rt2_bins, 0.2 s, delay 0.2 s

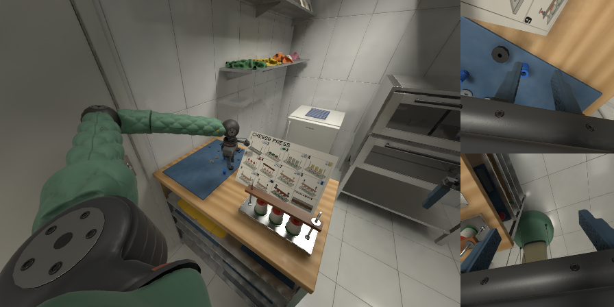R 670 -213 1200, 0 0 -100, 0 -100 0, 110. L 626 511 1016, 0 0 -100, -92 -38 0, 41. Base. Head 42 34. Camera 128 62 1542, 61 55 -57, 67 -74 0

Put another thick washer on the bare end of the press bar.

0 128 128 128 128 128 128 0 133 165 118 128 128 128 159 128 128 128 128 128
